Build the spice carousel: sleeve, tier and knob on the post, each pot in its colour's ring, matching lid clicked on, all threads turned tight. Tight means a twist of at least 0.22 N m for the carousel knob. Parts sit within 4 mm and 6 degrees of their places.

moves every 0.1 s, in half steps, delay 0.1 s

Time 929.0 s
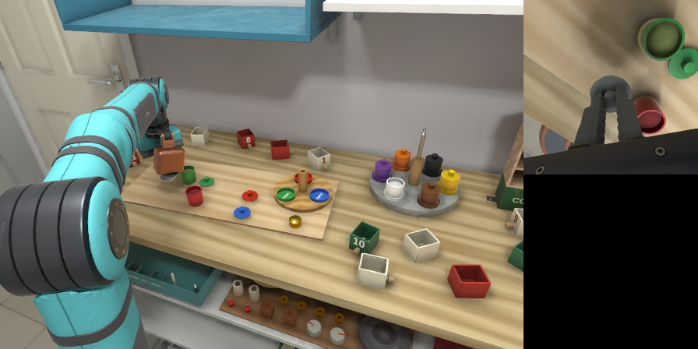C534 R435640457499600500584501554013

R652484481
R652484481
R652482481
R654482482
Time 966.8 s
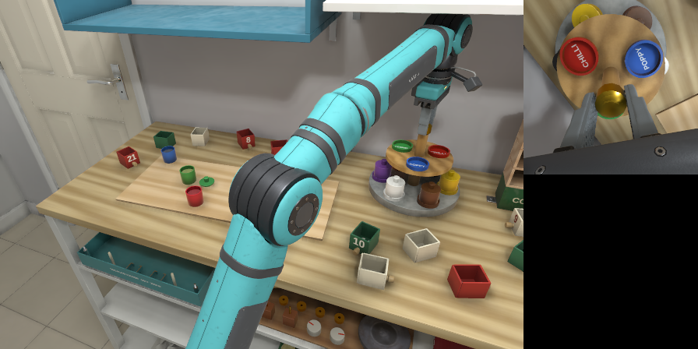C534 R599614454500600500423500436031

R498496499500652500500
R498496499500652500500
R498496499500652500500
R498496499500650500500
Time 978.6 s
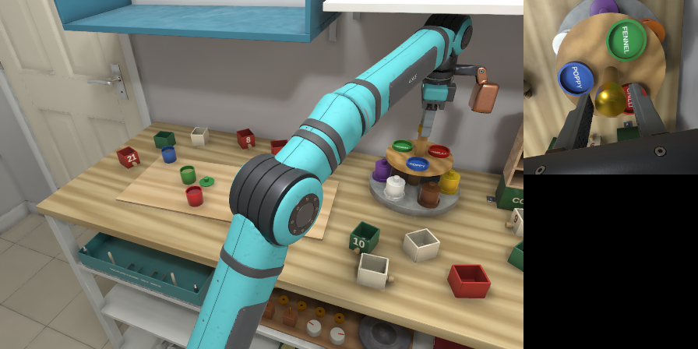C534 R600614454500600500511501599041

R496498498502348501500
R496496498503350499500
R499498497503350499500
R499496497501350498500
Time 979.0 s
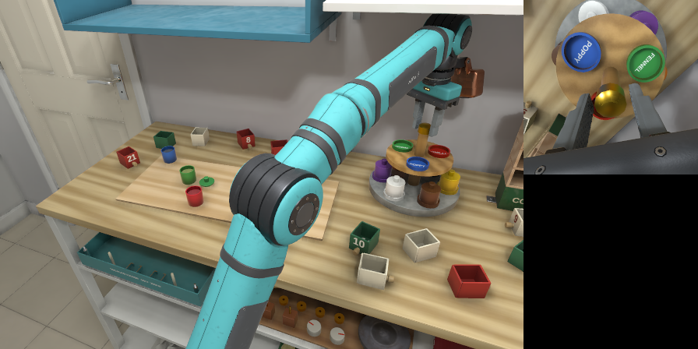C534 R599614454500600500434500575041

R499496497500350500500
R498496499500348500500
R498496499500348500500
R496496498500348500500
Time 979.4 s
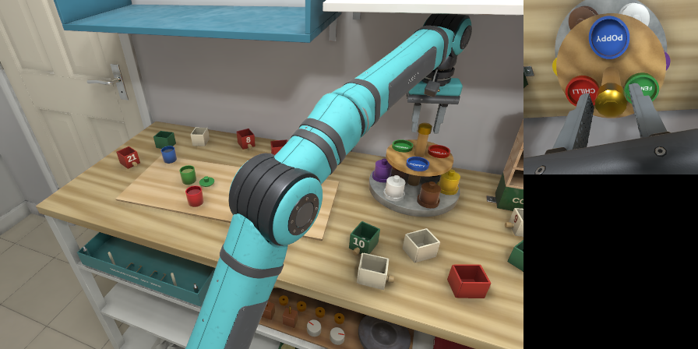C534 R600614454500600500400500503041

R497496497500350500500
R497498497500350500500
R499498497500350500500
R499496497500350500500
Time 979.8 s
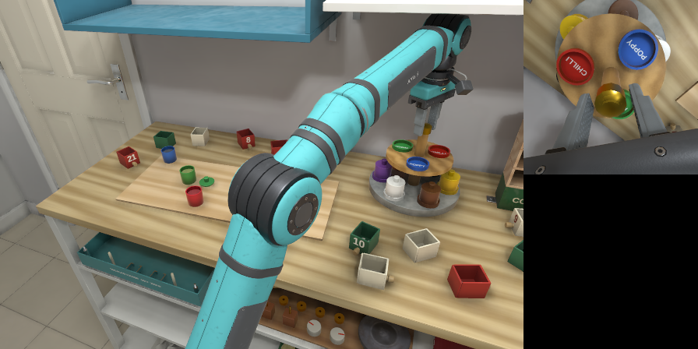C534 R599614454501600500430500429041

R498496499499348502500
R496496498499348502500
R498498499500348500500
R499496497500358500500
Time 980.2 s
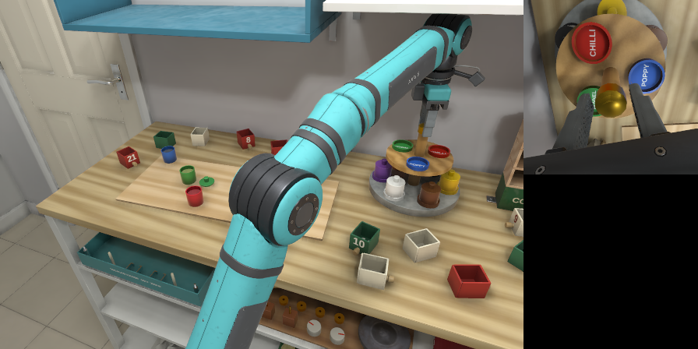C534 R599614454500600500505500400041

R497496497500396500500
R497496497500440500500
hold
R498496499500490500460
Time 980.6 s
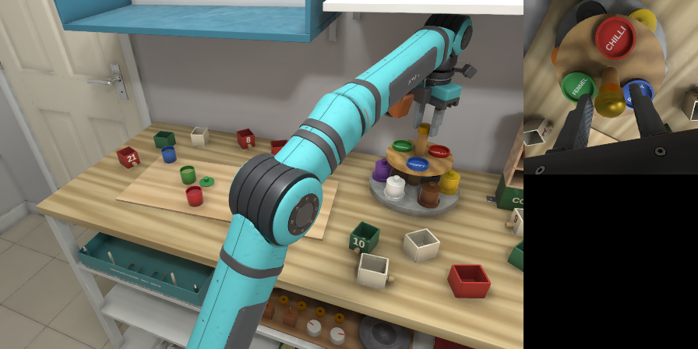C534 R599614454500600500548500412041

hold
hold
hold
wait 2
R499498497500546500500
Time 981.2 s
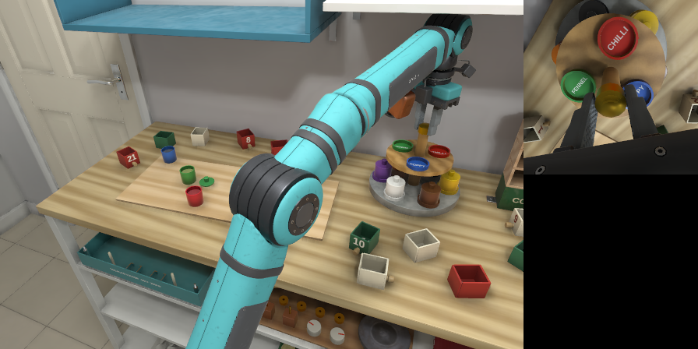C534 R599614454500600500549500413031

R499498497500592500500
R499498497500630500500
R498498499500644500500
R498498499500648500500
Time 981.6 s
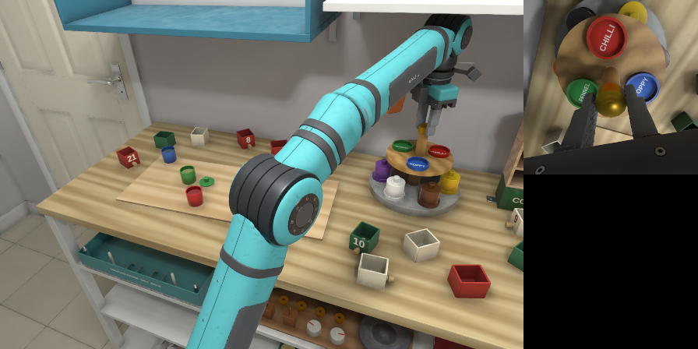C534 R599614454500600500504500400031

R498498499500644500500
R498498499500620500500
R498498499500592500500
R498498499500568500500
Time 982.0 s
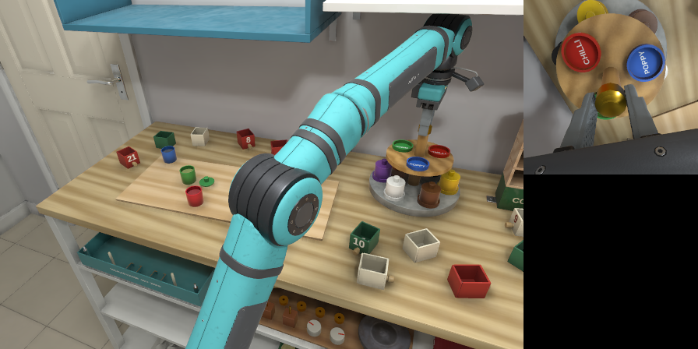C534 R599614454500600500436500423031

R499498497500556500500
R499498497500552500500
R498498499500556500500
R498498499500580500500
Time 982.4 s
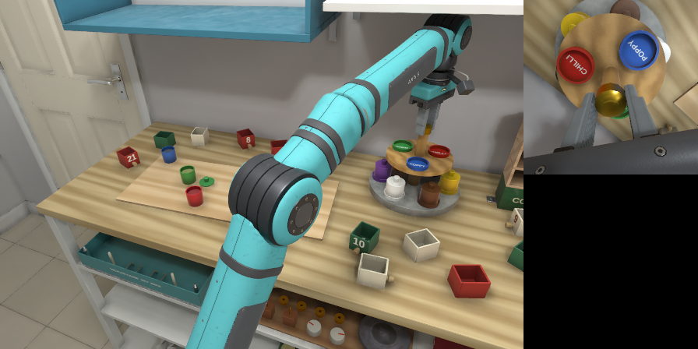C534 R599614454500600500415500447031

R498498499500610500500
R498498499500632500500
R498498499500644500500
R498498499500648500500
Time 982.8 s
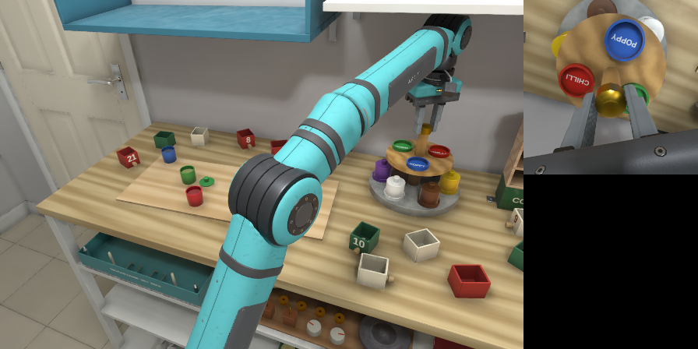C534 R599614454500600500400500503031

R498498499500646500500
R498498499500620500500
R498498499500592500500
R499498497500568500500
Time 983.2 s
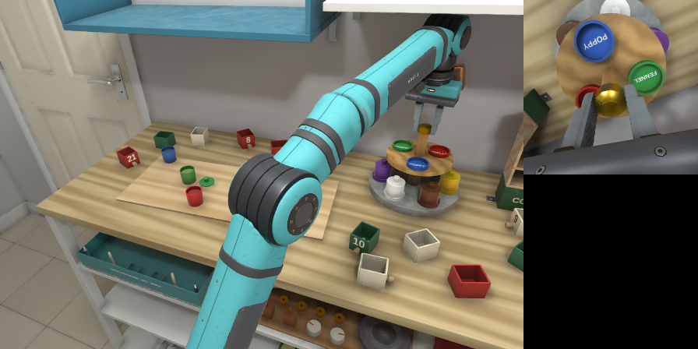C534 R599614454500600500428500569031

R499498497500556500500
R499498497500552500500
R498498499500556500500
R498498499500580500500
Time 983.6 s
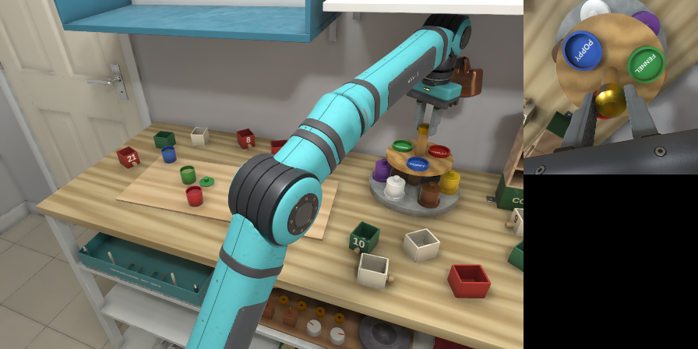C534 R599614454500600500454500589031

R498498499500610500500
R498498499502632501500
R499498497502644501500
R499498497500648500500
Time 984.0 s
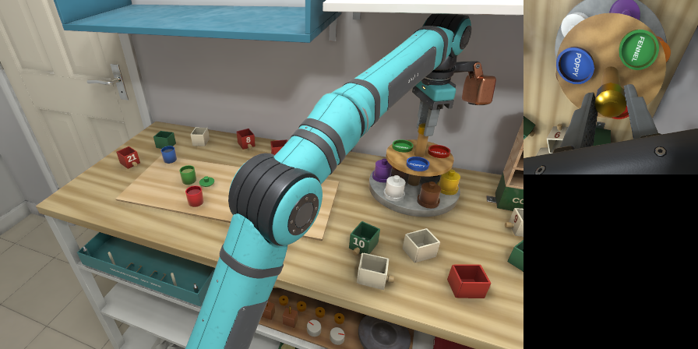C534 R599614454500600500510500599031

R499498497500646500500
R499498497500620500500
R498498499500592500500
R499498497500568500500
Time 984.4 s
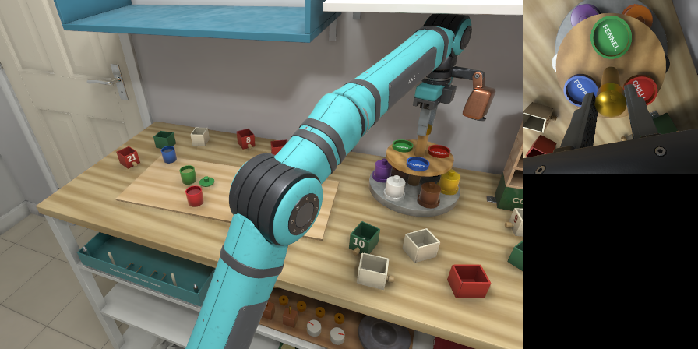C534 R599615454500600500575500567031

R499498497500556500500
R499498497501552498500
R499498497501556498500
R499498497501580498500
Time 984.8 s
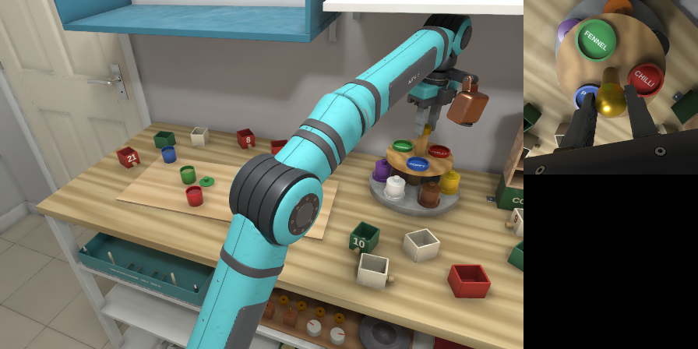C534 R599615454500600500592500539031

R499498497501610498500
R499498497500632500500
R499498497500636500510
R499498497500602500500
